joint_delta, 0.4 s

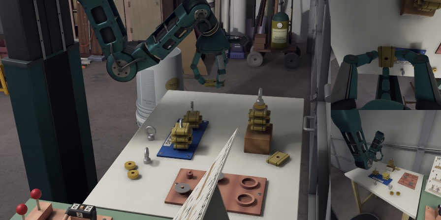R joints -23 10 124 33 -105 142, 377 189 158, 1 0 -100, -20 -98 0, 47, tips 0 -30 153, 29 16 152, -28 16 152. Torso joints 729. Base. Camera 904 -974 647, -47 78 -42, 87 50 -5

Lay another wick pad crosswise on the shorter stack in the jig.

R549365559535521404497t500501499i499499499m502499499 B500500500
